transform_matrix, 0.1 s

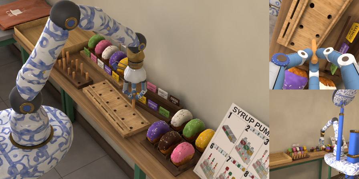R 484 -65 137, 0 1 -100, 100 -6 0, 8, tips 0 -11 146, 10 6 147, -11 6 147. Base. Camera -320 -1092 1170, 49 62 -61, 80 -60 3
matrix: 0.057 0.998 0.003 0.484 0.998 -0.057 0.011 -0.065 0.011 0.002 -1.000 0.137; gripper: 0.008; thumb: 0.000 -0.011 0.146; index: 0.010 0.006 0.147; middle: -0.011 0.006 0.147
base: 0.000 0.000 0.000

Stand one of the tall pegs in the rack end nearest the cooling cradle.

matrix: 0.057 0.998 0.005 0.492 0.998 -0.057 0.005 -0.110 0.005 0.005 -1.000 0.130; gripper: 0.000; thumb: 0.000 -0.006 0.143; index: 0.002 0.002 0.143; middle: -0.003 0.001 0.143
